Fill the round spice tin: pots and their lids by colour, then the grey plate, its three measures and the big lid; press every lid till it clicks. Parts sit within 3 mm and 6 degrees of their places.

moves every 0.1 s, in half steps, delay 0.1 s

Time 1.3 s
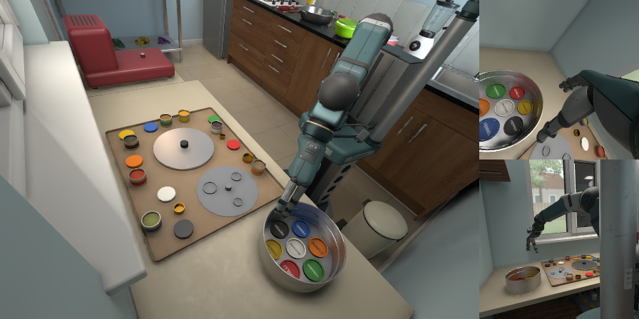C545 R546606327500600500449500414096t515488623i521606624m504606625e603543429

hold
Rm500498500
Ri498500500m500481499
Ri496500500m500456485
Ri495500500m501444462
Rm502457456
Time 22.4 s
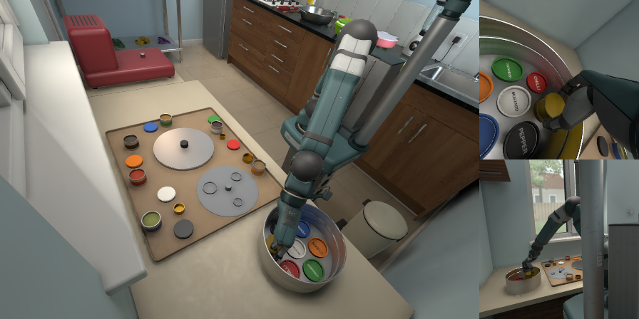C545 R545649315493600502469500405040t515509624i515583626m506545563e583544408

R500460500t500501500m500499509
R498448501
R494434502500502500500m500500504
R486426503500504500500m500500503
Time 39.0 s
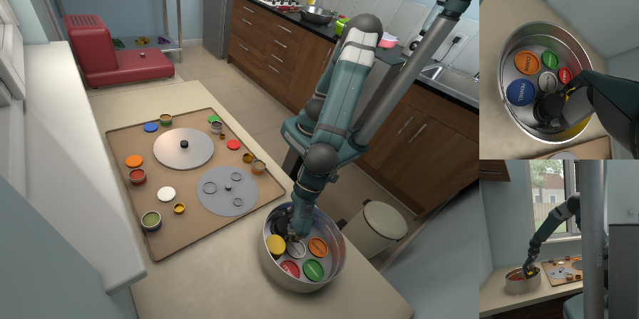C545 R555648329482595526500526403033t515513624i515578625m506544563e587542412

Rt500498500i500502500
Rt500496500i500504500
Rt500496500
R500498500
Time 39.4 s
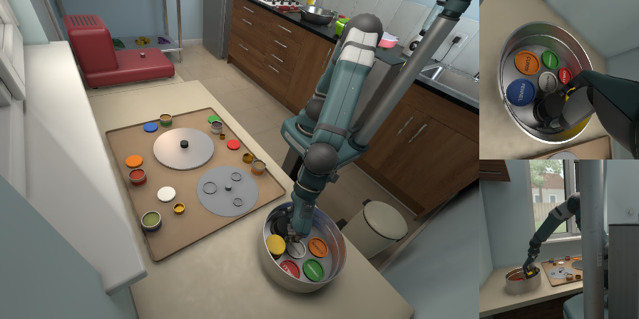C545 R555647329482595526500526403036t515511624i515581625m506544563e587542412

R501490497
R504478494i500501500m500499502
R507462491500498500500t500501500m500500506
R507448489m500500506
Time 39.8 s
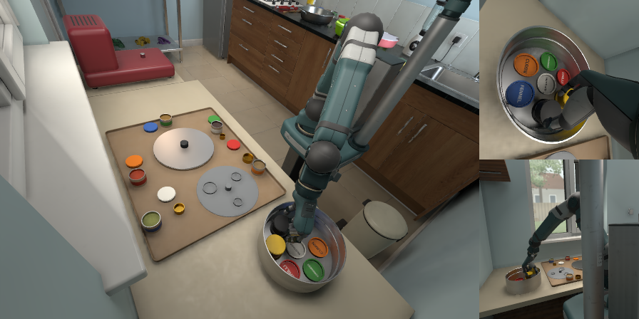C545 R555645328482595526500526403040t515508624i515583625m506544564e587541413

R493436498498504501500t500501500m500500506
R473434514497512499500m500500506
R445452542497522497500
R421474564495532498500m500500503
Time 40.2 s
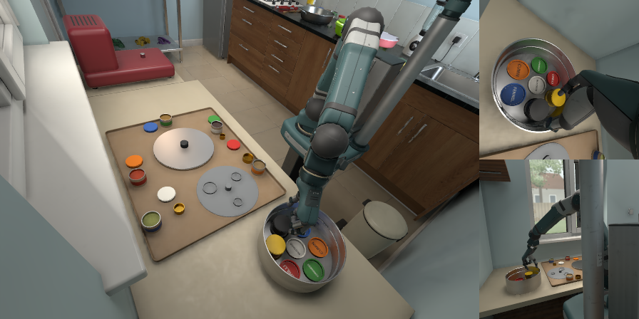C545 R552632329484596525496525403039t515509624i515584625m506544572e588539418

R407494577495538498500
R406504580495538498500m500500501
R404510581495538498500
R402510581494538500500
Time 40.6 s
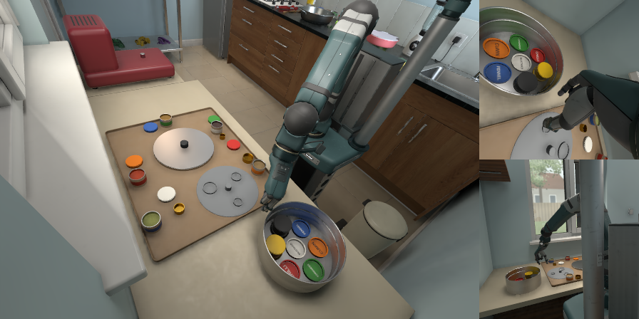C545 R538631342492597524474522406039t515509624i515584625m506544574e587537426

R401510584494538500500
R403508583494538500500
R403510583496538500500
R401510584494538500500
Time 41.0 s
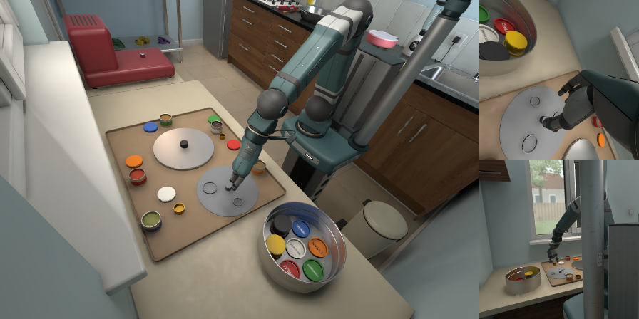C545 R517633359499598521447517417039t515509624i515584625m506544574e585536431

R402510586494536502500
R404510585494536502500
R404510585494534502500
R404510585494534502500
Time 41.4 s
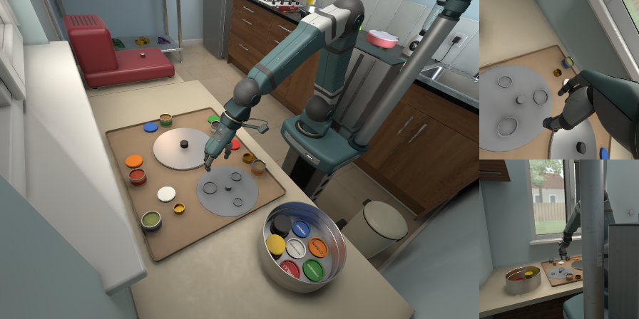C545 R499635375504599516427514433039t515509624i515584625m506544574e580537433

R404510585495532504500
R406510586495532504500
R404510587495530504500
R404510585495530504500
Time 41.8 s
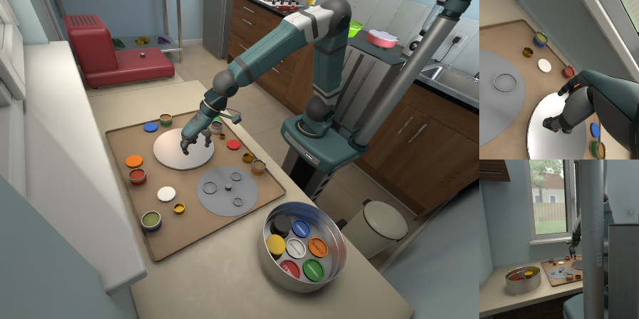C545 R480637392506599511413511451039t515509624i515584625m506544574e572539434

R406512584495528504500
R408510586495528504500
R408510586496526506500
R407510584496524506500
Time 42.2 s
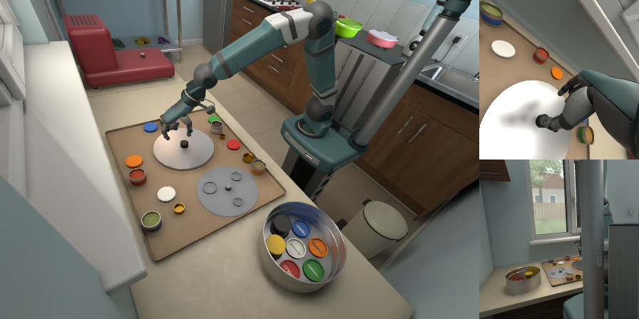C545 R462639408506600506405507469039t515509624i515584625m506544574e562543436

R407512584496524506500
R407512584496524506500
R409512583496522506500
R411514582496520506500
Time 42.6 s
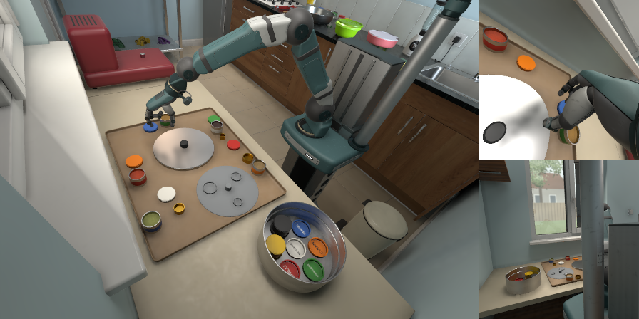C545 R443641424503600502401504486039t515509624i515584625m506544574e550549440

R425522568498516505500
R443526553498512505500
R468520529
hold
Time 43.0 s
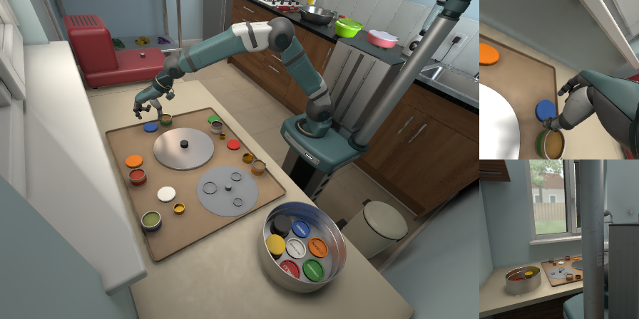C545 R429645436501600500400501496039t515509624i515584625m506544574e540558444

hold
hold
R500518500t500499500i500502500
R500538500
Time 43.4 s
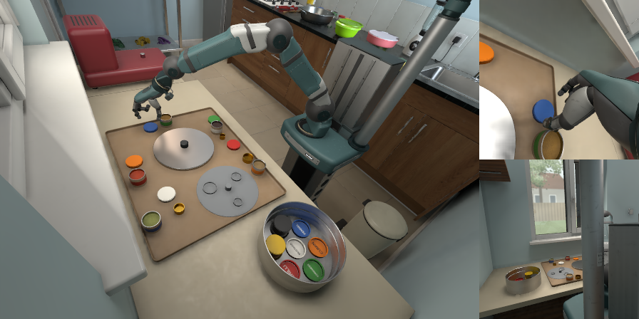C545 R429646437500600500400500496039t515509624i515584625m506544574e539559444

R500548500
R500542500
R500532500
R500520500
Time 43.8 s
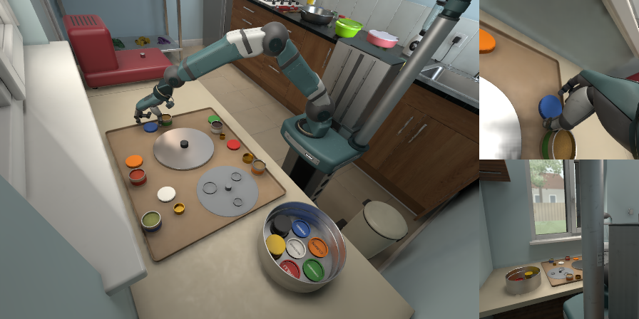C545 R429654437500600500400500496041t515509624i515585625m506544574e536561444

R500510500
hold
R500500500
hold
Rt500504500i500495500
R500500500
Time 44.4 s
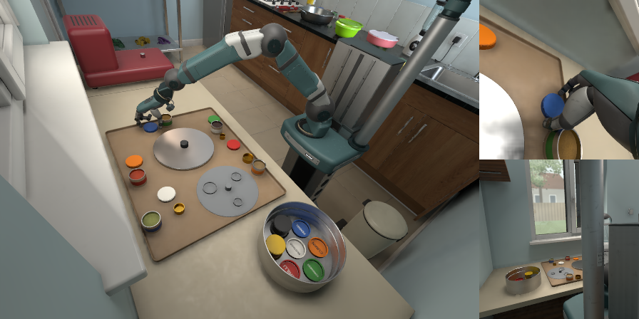C545 R429656437500600500400500496041t515509624i515585625m506544574e535563444

R500502500t500504500i500495500
Rt500504500i500495500
Rt500499500i500499500
Rt501504500i501495500m500500499
Rt501509499i501491499m500500497
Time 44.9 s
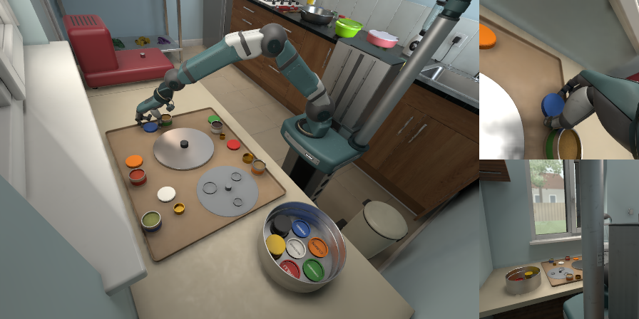C545 R429657437500600500400500496035t515511625i515580625m506544574e535563444

Rt501514499i501487499
R501496497m500500497
R507478478500496500500t500514498i501486498m500500497
R514458456500492500500m500500497
R520454428500488500500m500500497
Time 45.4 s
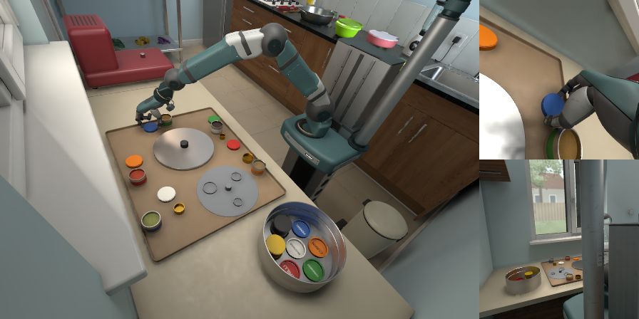C545 R429655435500600500400500495033t515514624i515579626m506544570e536562444

R524464410500486500500m500500497
R528476398500482500500
R531484394500482500500m500500497
R530486393500482500500
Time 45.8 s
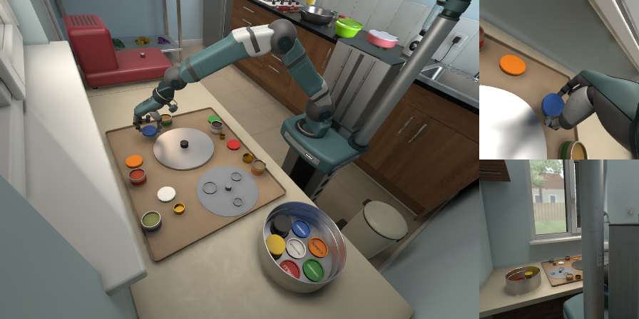C545 R434648419500600500401500485033t515513624i515578625m506544567e541557438

R530488391499482498500m500500497
R530488391499482498500
R530486393500482500500
R530486393500482500500
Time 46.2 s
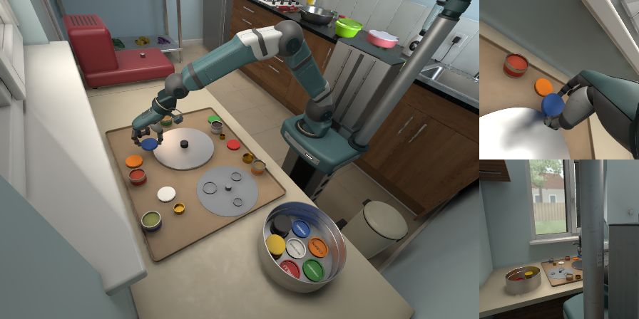C545 R440645397500600500404500472033t515513624i515578625m506544564e544556431

R530488393500482500500
R530488391500482500500
R530488393500482500500
R532488392500482500500
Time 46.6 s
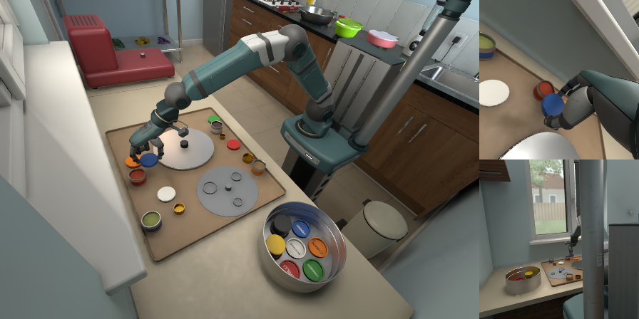C545 R445642375500600500408500460033t515513624i515578625m506544563e546557423

R532488392498482501500
R530486393498484501500
R530488393500484500500
R530488393500484500500
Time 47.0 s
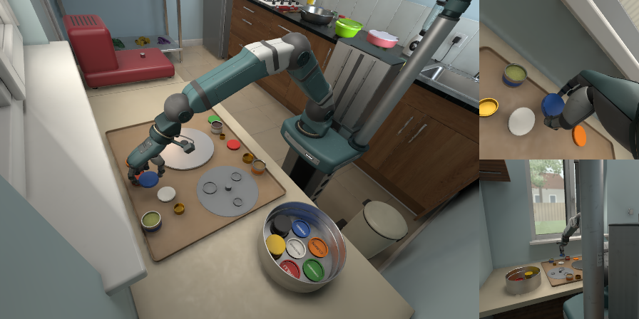C545 R451640357500600500413500450033t515513624i515578625m506544563e547560415

R532494396500484500500
R527502413498486501500
R520510435498490501500
R510510464
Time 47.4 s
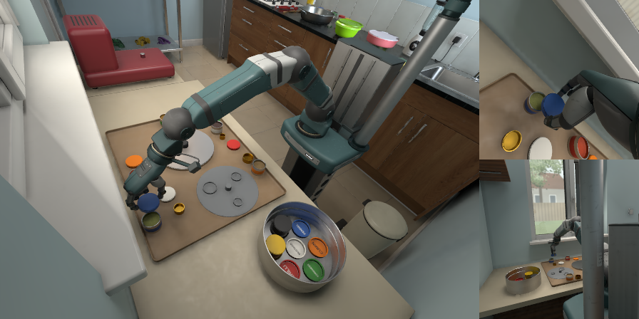C545 R457638334500600500420500439033t515513624i515578625m506544563e546566406

R505504485
hold
hold
R500518500
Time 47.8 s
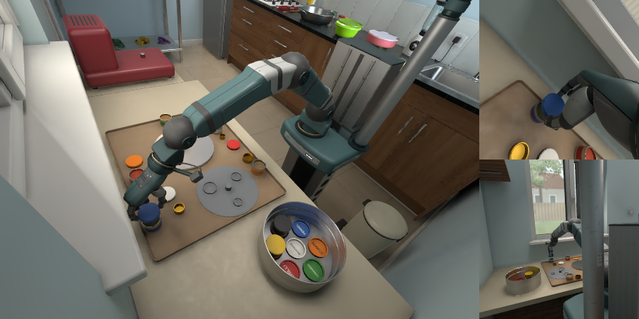C545 R459640329500600500422500438033t515513624i515578625m506544563e546568404

R498534501497502499500
R498540501
R500534500
R500526500500500500500
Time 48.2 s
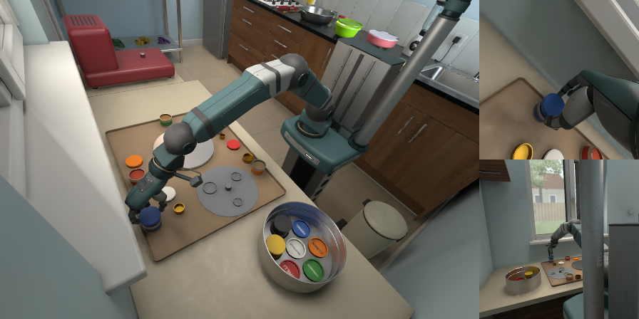C545 R458645329500600499421500439033t515513624i515578625m506544563e545569403

R500518500
hold
hold
Rt501511499i501490499m500501500
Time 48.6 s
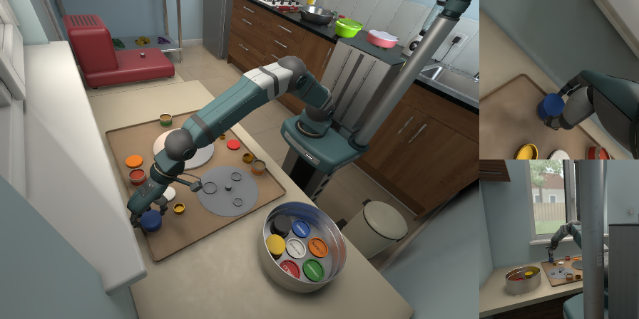C545 R458649329500600499421500439033t515513624i515578625m506544563e545570403

Rt500504500i500497500
Rt500499500i500501500m500499500
R500498500t500497500i500503500m500499500
R500482500t500495500i500505500
R503466503t500495500i500506500m500500505
R516464513505500496500t500497500m500500506
R528474524509500490500t500499500i500502500m500501507
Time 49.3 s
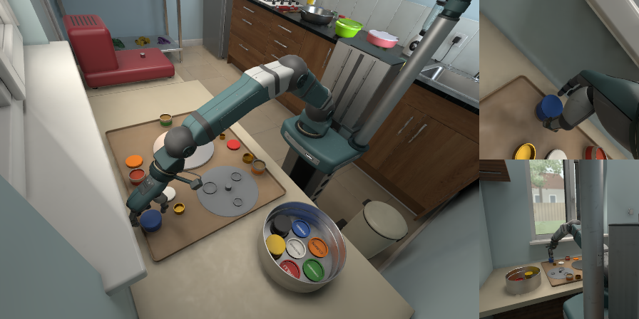C545 R459645329500600499421500439040t515508624i515584625m506544564e545569403

R533488526510500488500m500500506
R533500524509498490500t500501500m500500505
R520514514506498493500
R507524506
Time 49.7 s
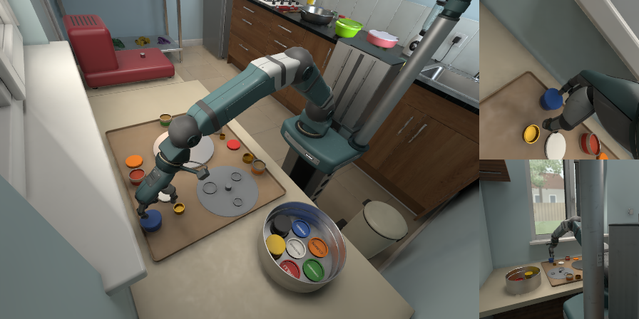C545 R465642334507600505422509438042t515507624i515586625m506544572e548564406

R500530500m500500501
R500530500
R501536502
R501540502
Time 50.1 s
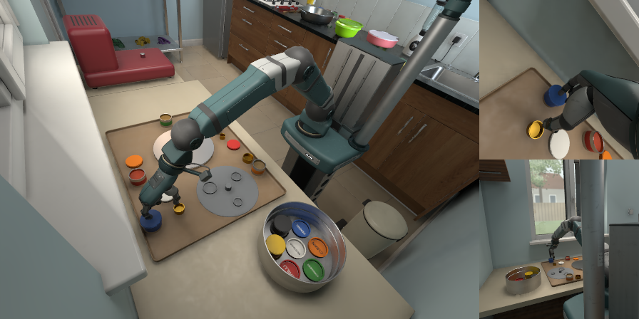C545 R466645335507600505422508438041t515508624i515585625m506544574e548564405

hold
R501532504i501503501
R501508504
R501486502i501504501
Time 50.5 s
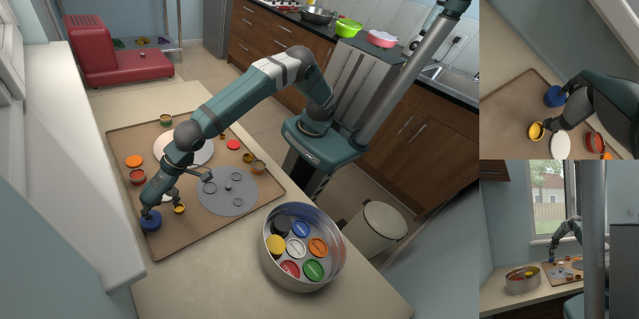C545 R466646334505600503422506438040t515508624i515583625m506544574e548564406

R492476495503500497500
R482474487497500503500i500501500
R468488478493500509500i500499500
R461502470492498512500
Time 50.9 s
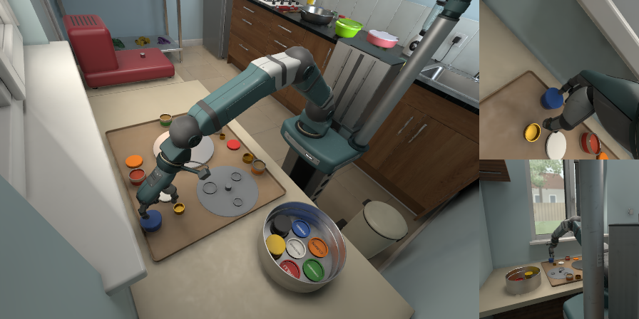C545 R464642333506600504422507438042t515508624i515587626m506544574e548565405

R470516477495498508500
R488526490
R497534499499500503500
R500536500
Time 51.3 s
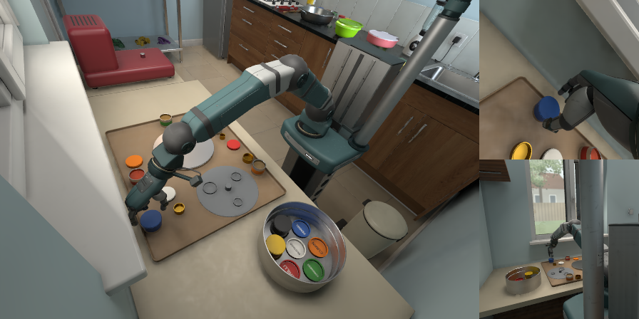C545 R459644329501600501422501437042t515508624i515586626m506544574e545569403

R500524500
hold
hold
hold
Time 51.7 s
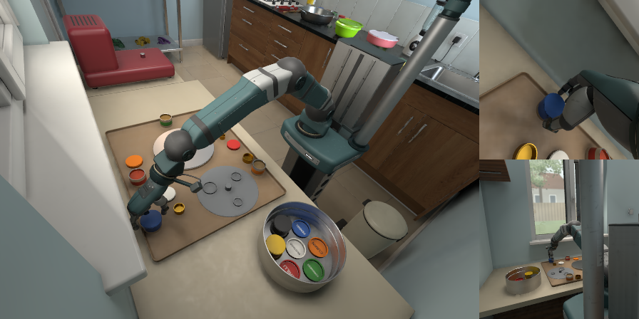C545 R458649329500600500422500437042t515508624i515586626m506544574e544571402

Rt500505500i499496500
R500498500
Ri500497500
Rt500504500i500496500
Ri500496500
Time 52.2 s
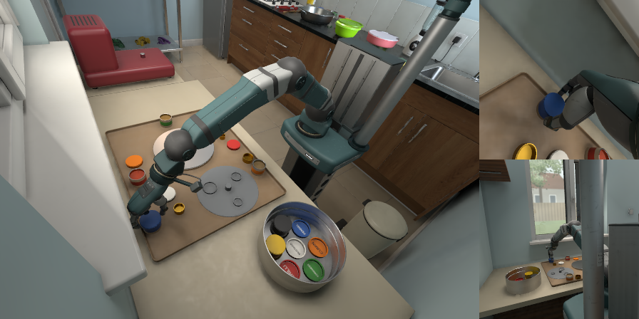C545 R458649329500600500422500437035t515513624i515582626m506544574e544571403

Rt500499500i500496500
Rt501502500i501498500
R504496500t501508499i501493499m500500498
R527482498501498497500t501514499i501489499m500500497
R555466494503494497500i501488498m500500497
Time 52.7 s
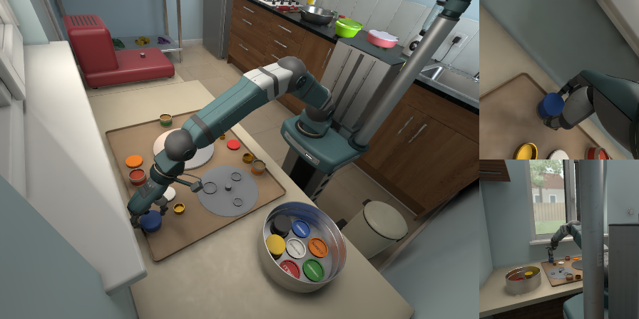C545 R459649329500600500422500437033t515514624i515580626m506544573e545570403

R581456493504492494500t500515498i501486498m500500497
R595458492504490494500m500500497
R601464490505490492500m500500497
R605466489505488492500m500500497
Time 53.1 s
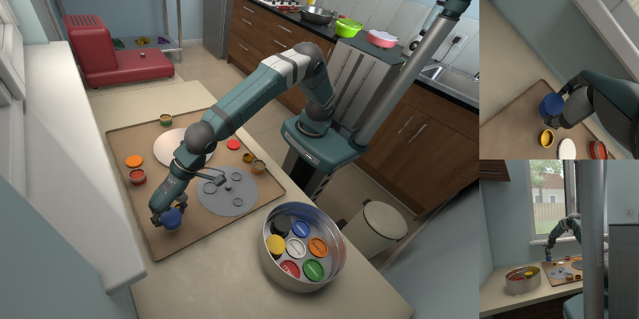C545 R476641328503600503426504433032t515515624i515579625m506544569e553561405

R605468489507488491500
R605468491508486493500m500500497
R607468488508486493500
R607466488506486493500m500500497
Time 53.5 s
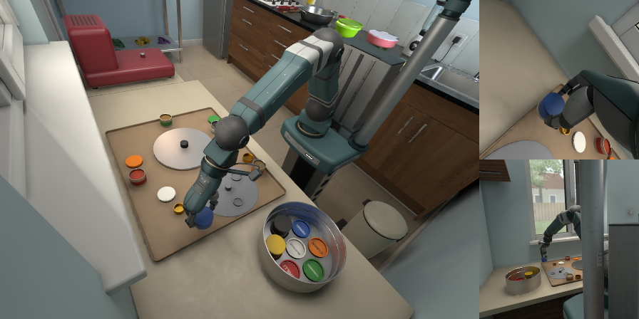C545 R497634326508599508433511427032t515515624i515579625m506544566e564552408

R607466488506486493500
R607468488508486493500
R606468486508486493500m500501498
R606468486508484493500
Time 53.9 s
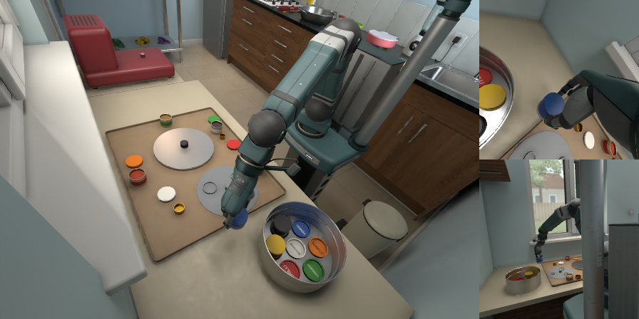C545 R518628324511598513442517421032t515515624i515579625m506544564e574545411

R607466488508484493500
R607468488508484493500
R608468487509482495500
R609472489507482495500
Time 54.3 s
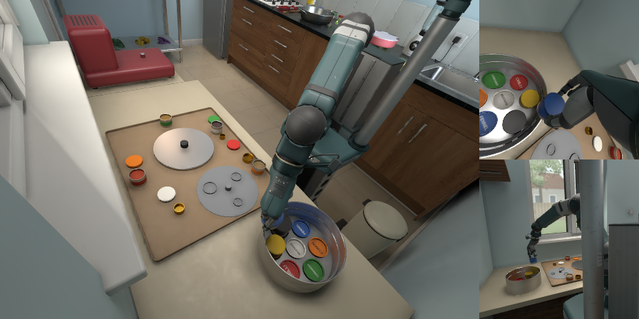C545 R540621322514597520452524416032t515515624i515579625m506545562e582542414

R610484493507482495500
R604500498509484495500
R581524504507488495500
R553540510504492499500
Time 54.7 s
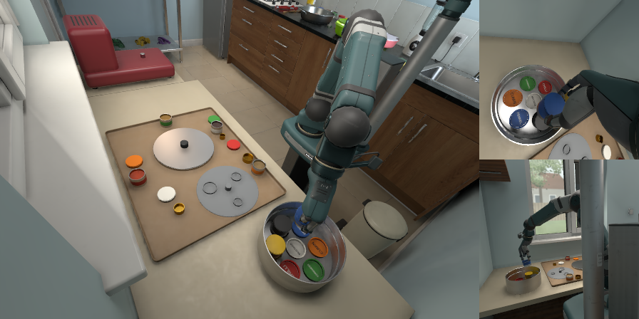C545 R560619322514595527463530412032t515515624i515580625m506545562e588540416

R527532509
hold
hold
hold
